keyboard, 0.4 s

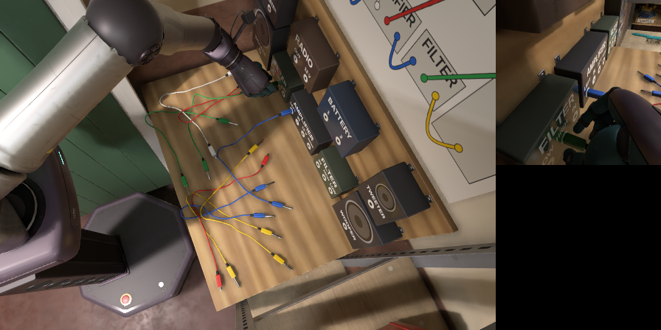R 98 773 495, 55 78 29, 46 0 -89, 11, tips 15 28 124, 15 66 126, 7 43 71, -10 41 64, -22 40 58. Base. Camera 892, 4 95 30, 100 -4 0

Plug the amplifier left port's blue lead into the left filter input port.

> a43 r30 s24 thumb 0 -1 0 index 0 1 0 middle -1 0 2 ring 0 0 2 little 1 -1 2
